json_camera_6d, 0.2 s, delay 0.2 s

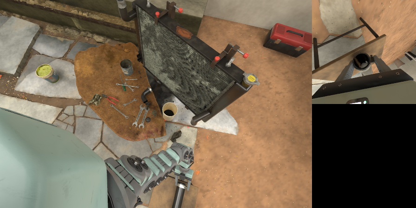R 178 550 949, -1 93 38, 90 17 -40, 69. Base. Camera 1323, 0 -36 -93
{"arm": {"position": [0.178, 0.550, 0.949], "rotation": [0.435, -0.336, 0.835, 0.900, 0.174, -0.399], "gripper": 0.069}, "base": [0.000, 0.000, 0.000]}

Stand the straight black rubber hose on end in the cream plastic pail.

{"arm": {"position": [0.174, 0.544, 0.912], "rotation": [0.460, -0.442, 0.770, 0.888, 0.213, -0.408], "gripper": 0.059}, "base": [0.000, 0.000, 0.000]}
